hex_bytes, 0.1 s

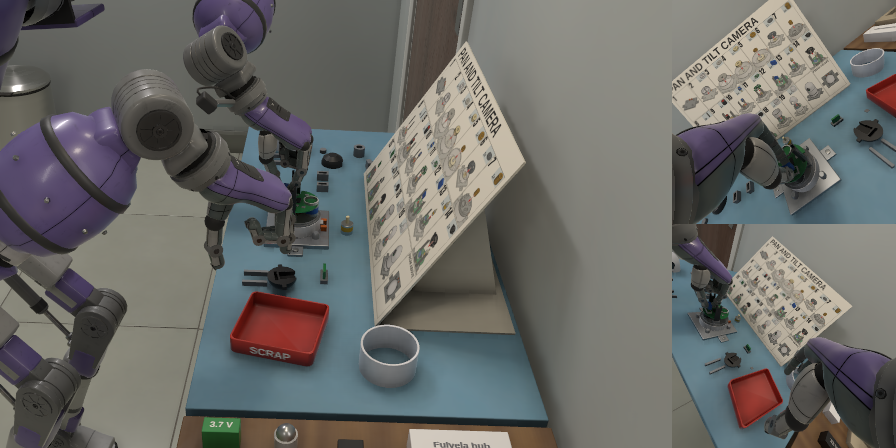R -71 480 663, -1 100 0, 91 1 42, 46, tips 15 5 124, 15 88 125, 7 44 74, -10 40 66. L -49 550 939, 0 100 0, -100 0 5, 0, tips 15 -38 124, 16 -57 126, 6 -44 66, -10 -42 58. Base. Camera 633, 3 55 83, 100 -6 0

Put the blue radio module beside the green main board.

8008008008008008008508008008008008008008008008008008008007FE7FF80B8317F07FFFFF800800800800800800800800800800800800800800800
